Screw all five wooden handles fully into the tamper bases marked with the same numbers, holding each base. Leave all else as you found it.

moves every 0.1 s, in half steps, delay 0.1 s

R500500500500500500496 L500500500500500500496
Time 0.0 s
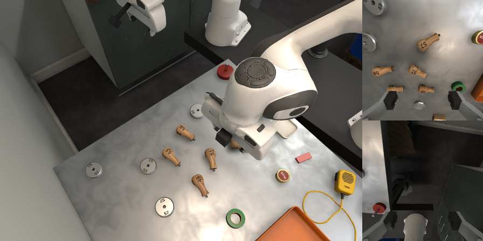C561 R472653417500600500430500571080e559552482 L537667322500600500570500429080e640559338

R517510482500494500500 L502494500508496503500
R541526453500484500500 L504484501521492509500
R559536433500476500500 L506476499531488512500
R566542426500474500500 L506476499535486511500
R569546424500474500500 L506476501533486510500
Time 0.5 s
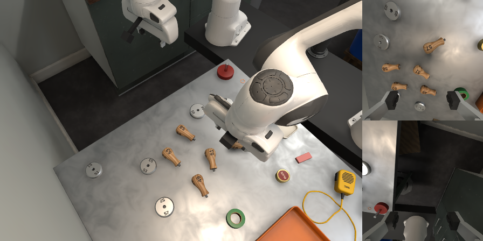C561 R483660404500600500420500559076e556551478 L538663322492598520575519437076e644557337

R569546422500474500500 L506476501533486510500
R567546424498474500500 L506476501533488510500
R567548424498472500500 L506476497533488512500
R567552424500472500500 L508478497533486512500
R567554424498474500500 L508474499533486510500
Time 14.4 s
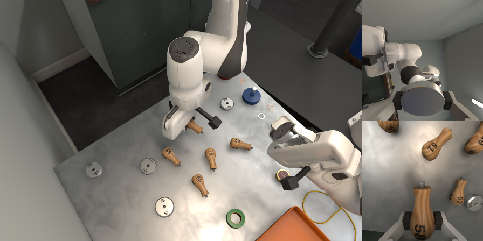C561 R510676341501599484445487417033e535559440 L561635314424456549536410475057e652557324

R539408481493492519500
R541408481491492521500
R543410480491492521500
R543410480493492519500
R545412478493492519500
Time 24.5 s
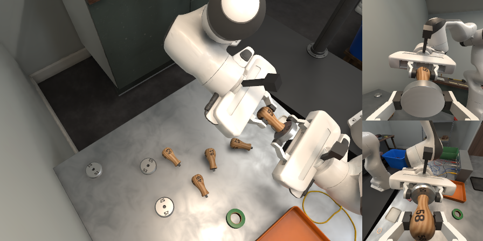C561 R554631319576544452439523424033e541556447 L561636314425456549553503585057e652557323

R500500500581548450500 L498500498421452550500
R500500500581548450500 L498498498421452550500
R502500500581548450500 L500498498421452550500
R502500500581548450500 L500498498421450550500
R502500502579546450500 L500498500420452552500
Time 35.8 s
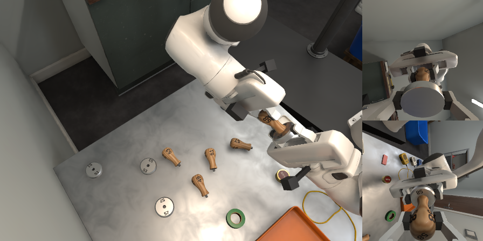C561 R554631319576544452524413457033e541556447 L561635314424456548539410479057e652557323

R500500500544524474500 L500500500419454550500
R500500500544524474500 L500500500419454548500
R500500500544526474500 L500498500421454550500
R500500500546526476500 L500498500421454550500
R500500500546524476500 L498498500421454550500
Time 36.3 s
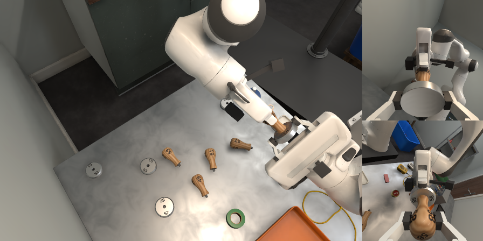C561 R554631319576543451487437423033e541556446 L561636314425456548565456562057e652557323

R500502500544524474500 L500498500419454550500
R500502502544524474500 L500500500419454550500
R500502502544524474500 L500498500421454550500
R500500500544524474500 L498498500421454550500
R500500500544524474500 L498498498421454550500
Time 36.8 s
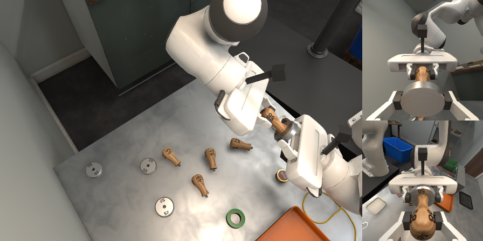C561 R554631319576543452455482413033e541556446 L561636314424456548528545585057e652557324

R500500500544524474500 L500498500421454550500
R500500500544524474500 L500498500421454550500
R500500500544524474500 L500500500421454550500
R500500500544524474500 L500500500421454550500
R500500500544524474500 L500500500421454548500
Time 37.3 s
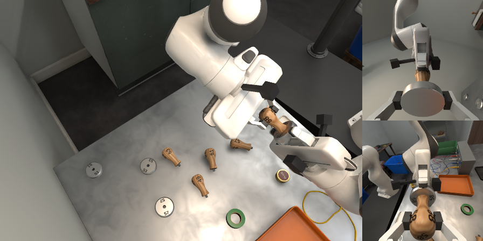C561 R554631319576544452438527426033e541556446 L561635314424456548469589533057e652557324

R500500500544524474500 L500500500421454548500
R502498500544524474500 L500500500419454550500
R502498500544524474500 L500500500419454550500
R502498500544524474500 L500500500421454548500
R502498500544524472500 L498500500421454548500
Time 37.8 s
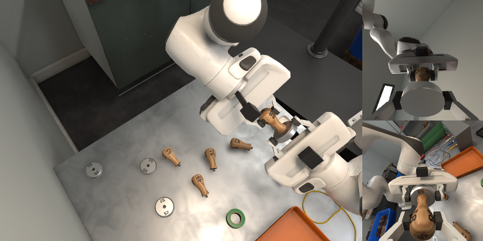C561 R554632318576544452438571468033e541556446 L561635314425456549434547441057e652557324

R502498500542524471500 L498500498421454550500
R504498503542524473500 L498502498421454550500
R504498503544524472500 L500502498421452550500
R502498500542522473500 L500500500425454547500
R500498500526514483500 L500500500452474530500
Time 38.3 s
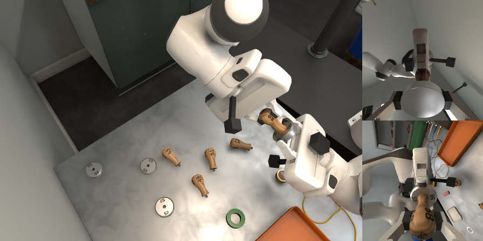C561 R554632319576544452458589515034e541556446 L561636314424456548469460414057e652557324

L498500500483492510500
hold
L500498500
L500498500500500500519
hold
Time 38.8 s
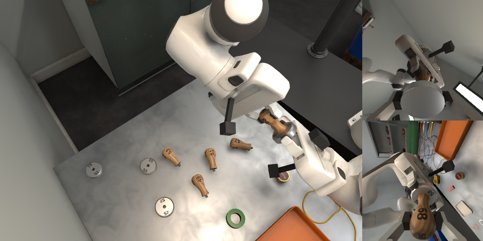C561 R554631319576544452462590523034e541556446 L561636314424457549478446418057e652557324

hold
hold
hold
hold
R496498503
R475494521502500502500
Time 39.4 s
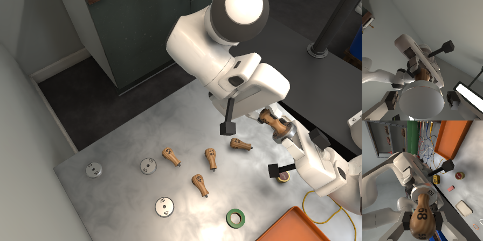C561 R555632319576545452462589524034e541556447 L561635314424456549478446418076e652557324

R452492542505500509500
R443502561511500520500
R446522573519500527500
R451536576520500531500
R455546577520500531500
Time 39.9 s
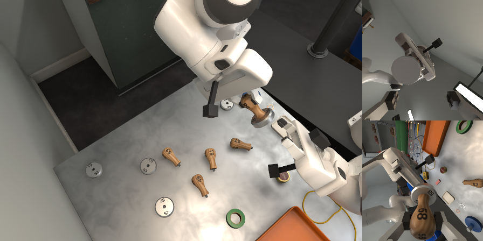C561 R542634333567561458448579533034e545552458 L561635314424456549478446418076e652557324

R462552576520500533500
R466556574520500533500
R470558573520500531500e510496530
R470560573522500531500
R472562573522500533500
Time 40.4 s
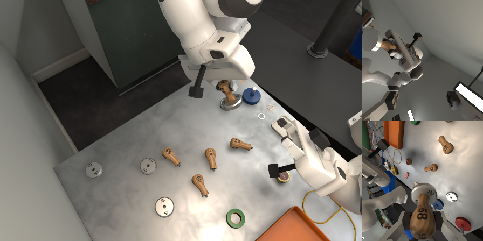C561 R533649354544585472429553546034e549551467 L561635314424457549478446418076e652557324

R474564571520498533500
R473568569520498533500
R473568567520500533500
R478570562520500531500
R479570554518500529500
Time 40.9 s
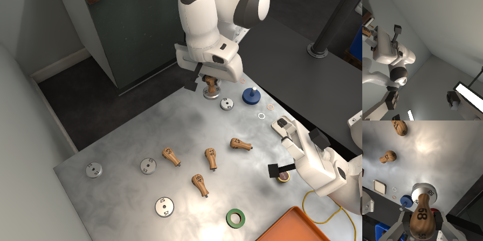C561 R526666371519597488418522552034e552551468 L561635314424456549478446418076e652557324

R483564536515500524500
R491552521510500517500
R497530510505500509500
hold
hold
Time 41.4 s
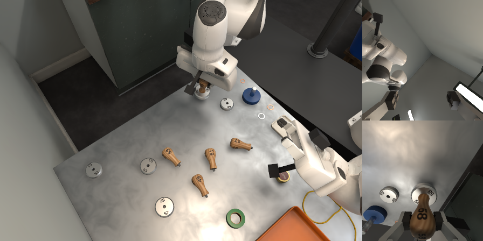C561 R522681380500600500416500554034e549552461 L561635314424457549478446418076e652557324

hold
hold
R502514500501500494500
R502530498502500488500
R500532500501500490500
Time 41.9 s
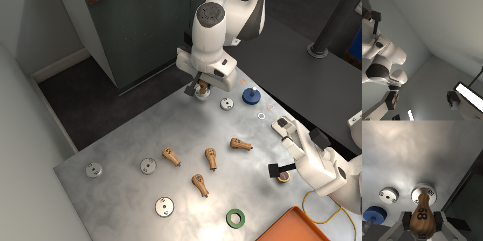C561 R523685380505600501416504554034e546552458 L561635314424457549479446418076e652557324

R500522500501500496536
R500510500
R500502500
hold
hold
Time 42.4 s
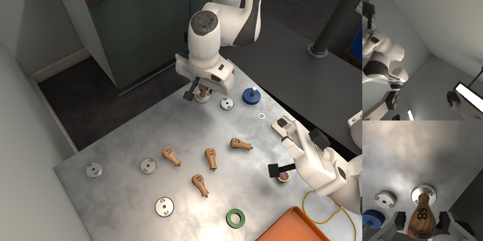C561 R523687380506600501416505554063e544553455 L561635314424457549478446418076e652557324

hold
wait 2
R506468499506494497506 L500500500535520478500
R515438494515486496500 L500500500570540457500
R537434483521478495500 L502500500581546450500
R554456477527474494500 L500502498580546448500
